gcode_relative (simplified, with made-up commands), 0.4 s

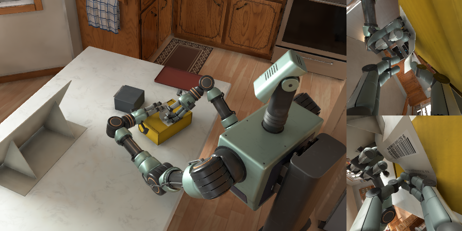R 544 -20 1012, 16 81 -56, -10 -55 -83, 0, tips 0 -8 144, 12 0 145, -12 -1 145. L 604 -14 1040, -2 -100 -8, 58 5 -81, 21, tips 0 22 145, 12 -17 147, -12 -16 146. Base. Camera -290 760 2073, 53 -52 -67, -67 -74 4

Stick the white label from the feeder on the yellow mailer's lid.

T2 G91 G1 X3.8 Y0.2 Z0.2 A0.0 B0.0 C0.0 S19.2
T2 M100 (thumb) 0.0 -1.2 -0.1
